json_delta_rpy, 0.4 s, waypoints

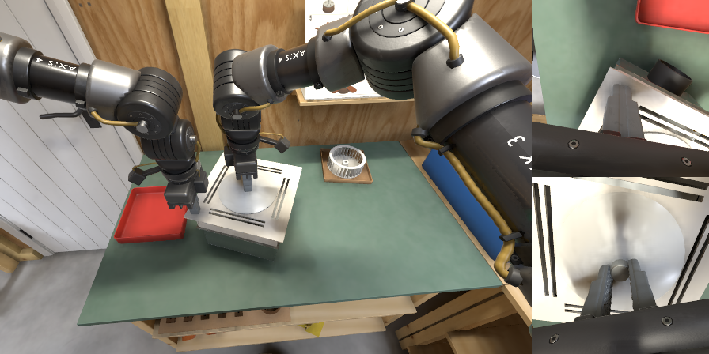R 537 48 191, 0 0 -100, -99 -12 0, 20. L 469 171 174, 0 0 -100, 100 -1 0, 0. Base. Head 0 47. Camera 131 0 648, 68 0 -73, 0 -100 0

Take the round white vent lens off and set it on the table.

{"right": {"position": {"x": -0.8, "y": 0.1, "z": 19.8}, "rotation": {"roll": 0.0, "pitch": 0.3, "yaw": 0.0}, "grip": 0.00}, "left": {"position": {"x": -0.9, "y": 0.2, "z": -9.2}}}
